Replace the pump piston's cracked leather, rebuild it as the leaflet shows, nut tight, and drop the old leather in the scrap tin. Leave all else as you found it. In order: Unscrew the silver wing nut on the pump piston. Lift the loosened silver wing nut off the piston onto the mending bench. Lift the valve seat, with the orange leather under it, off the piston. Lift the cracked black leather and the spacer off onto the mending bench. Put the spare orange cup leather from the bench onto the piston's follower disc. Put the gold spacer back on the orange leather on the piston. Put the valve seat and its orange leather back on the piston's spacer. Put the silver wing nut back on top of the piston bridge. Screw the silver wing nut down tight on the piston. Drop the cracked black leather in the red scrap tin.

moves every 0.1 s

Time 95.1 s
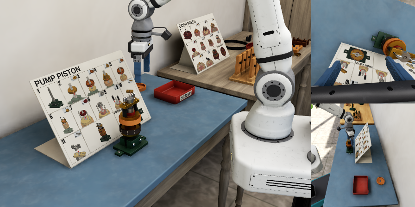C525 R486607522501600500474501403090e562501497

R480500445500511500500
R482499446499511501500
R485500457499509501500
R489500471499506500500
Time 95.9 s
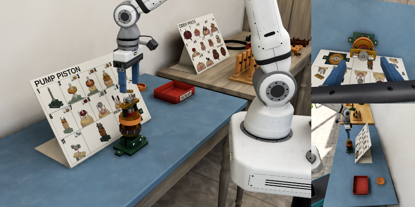C525 R477606499500600500459500409072e558501491

hold
hold
R509503505500501500500
R518508510500503500500
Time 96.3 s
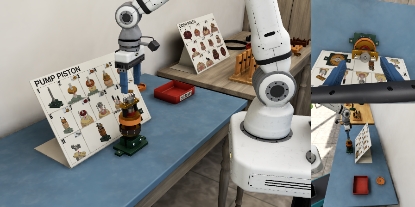C525 R480608501500600500458500409072e559501491

R525511514500504500500
R525514515500504500500
R518515514500505500500
R509513511500506500500
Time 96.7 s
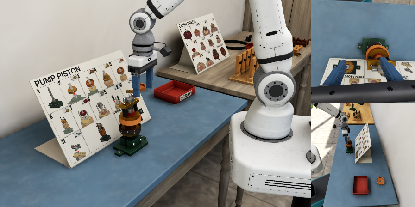C525 R489614507500600500451500413072e563500492

R503508506
R501503502
hold
hold
